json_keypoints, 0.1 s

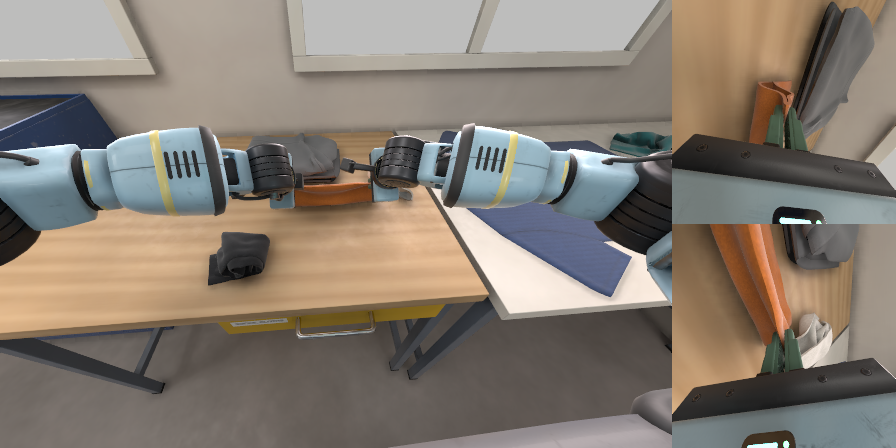R 698 -153 867, 71 1 -70, 70 0 71, 4. L 699 66 865, 72 -1 -70, 70 -1 72, 4. Base. Head -6 46. Camera 224 -8 1212, 70 -7 -72, -10 -99 0
{"right": {"points": [612.6, -153.3, 950.6, 689.9, -152.7, 857.9, 707.0, -152.7, 875.4]}, "left": {"points": [613.3, 67.0, 949.3, 707.8, 65.9, 874.2, 690.7, 66.2, 856.7]}, "base": [0.0, 0.0, 0.000], "head": [-0.101, 0.797]}

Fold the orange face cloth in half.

{"right": {"points": [598.2, -152.6, 935.3, 680.0, -152.4, 847.0, 693.5, -152.2, 861.8]}, "left": {"points": [599.3, 66.4, 934.5, 695.1, 65.4, 861.4, 680.5, 65.7, 845.4]}, "head": [-0.100, 0.795]}
